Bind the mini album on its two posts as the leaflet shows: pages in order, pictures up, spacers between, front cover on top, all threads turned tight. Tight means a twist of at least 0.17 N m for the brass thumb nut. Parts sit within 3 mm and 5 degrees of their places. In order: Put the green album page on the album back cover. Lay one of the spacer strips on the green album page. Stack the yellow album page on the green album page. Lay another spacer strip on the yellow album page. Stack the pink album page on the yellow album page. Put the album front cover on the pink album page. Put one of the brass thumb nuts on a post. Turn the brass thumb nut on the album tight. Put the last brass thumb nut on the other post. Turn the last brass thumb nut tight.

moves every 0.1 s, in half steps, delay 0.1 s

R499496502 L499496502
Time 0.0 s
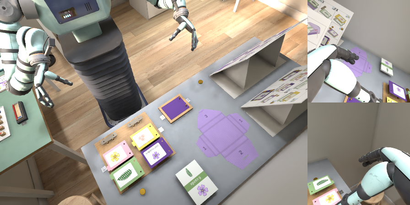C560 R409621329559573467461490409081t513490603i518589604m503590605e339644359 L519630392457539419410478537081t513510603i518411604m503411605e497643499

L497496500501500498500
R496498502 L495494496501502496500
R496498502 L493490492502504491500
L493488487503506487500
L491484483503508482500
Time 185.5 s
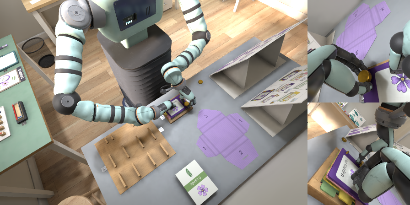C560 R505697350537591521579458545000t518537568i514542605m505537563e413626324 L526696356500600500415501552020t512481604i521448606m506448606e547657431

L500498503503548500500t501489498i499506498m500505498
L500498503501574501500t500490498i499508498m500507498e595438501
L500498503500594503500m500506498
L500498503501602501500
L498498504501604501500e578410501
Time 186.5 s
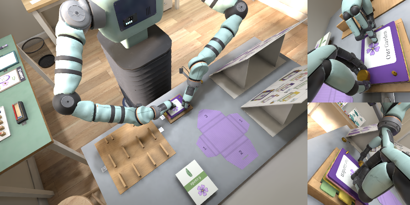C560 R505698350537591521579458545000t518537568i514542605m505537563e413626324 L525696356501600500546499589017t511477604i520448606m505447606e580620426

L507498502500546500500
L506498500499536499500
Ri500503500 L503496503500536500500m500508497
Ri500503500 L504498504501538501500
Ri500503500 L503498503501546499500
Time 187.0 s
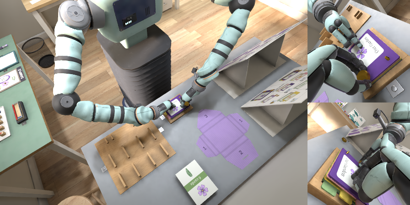C560 R505698350537590521579457545000t518537568i514543605m505537563e413626324 L525696356501600500582500557017t513477604i521449606m505447606e578609416

Ri500503500 L503498503501572499500
Ri499503500 L503498503501594501500
L503498503501602501500
L503498503501596501500t499495499i499505499m500506498e438512440
L503498503500576500500t500499500i500501500m500501500
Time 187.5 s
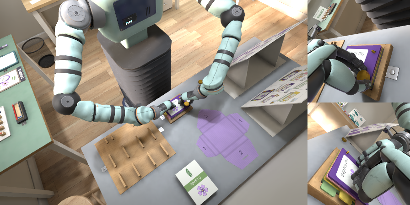C560 R505697350537591521579458545000t518537568i514543605m505537563e413626324 L525696356500600500599500489017t513477604i521448606m505447606e570620412

L501496501500546500500t500501500i500499500m500499500
L501498501501502499500t500501500i500498500m500498500
L500498503501460499500t500502500i500498500m500498500
L501498504499426499500t500502500i500497500m500497500e550492544
L501498501499406499500t500506500i500490500m500492500
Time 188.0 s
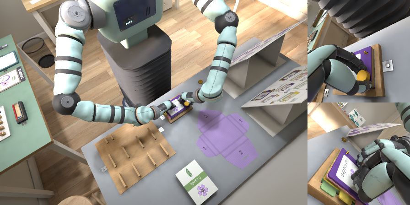C560 R505697350537591521579457545000t518537568i514542605m505537563e413626324 L525696356500600501594500467021t513479605i521447606m505444606e565620408

L501498501500398500500i500490499m500492499
L499498501499404501500t500503500i499491499m500493499e542466535
Ri499504500 L499498501497426503500m500495499
L499498501499448501500i499498500m500498500
L499498501500456500500i500501500m500502500
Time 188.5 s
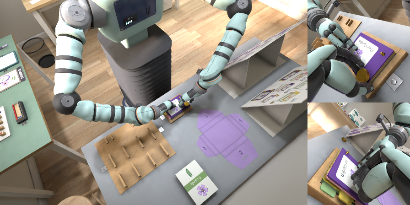C560 R505697350537591521579458545000t518537568i514542605m505537563e413626324 L526696356501600501588499548036t513484605i520436605m506435605e577613418

L499496501500458500500i500502500e491446470
L494498506501456501500i500502500
L491498505500440500500
L501498501499420499500
L507498499496406498500
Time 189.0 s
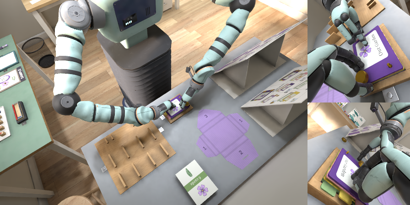C560 R505698350537590521579457545000t518537568i514543605m505537563e413626324 L524696357500600502557498582033t513483605i520438605m506437605e579612420

L506498497497398497500
L503496497497394497500e450594520
R499502501 L501498499497394497500t500498500i500501500m500501500
Ri499504500 L500498500499396496500t500495500i500504500m500504500
Ri499504500 L500498503500398497500e404584489
